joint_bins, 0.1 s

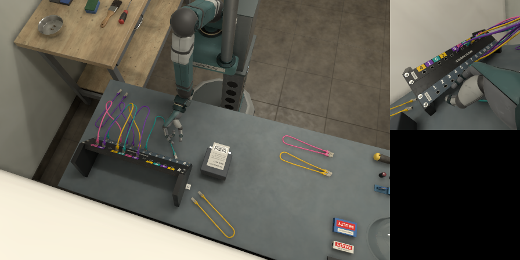R joints -86 49 125 -63 75, 64 574 928, -53 72 -44, 81 58 -2, 11, tips 15 28 124, 15 65 125, 6 44 75. Torso joints 680. Base. Camera -204 932 2090, 16 -35 -93, -95 -30 -5

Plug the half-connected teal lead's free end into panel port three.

128 138 120 127 128 29 128 128 128 128 128 128 128 128 128 128 128 128 128
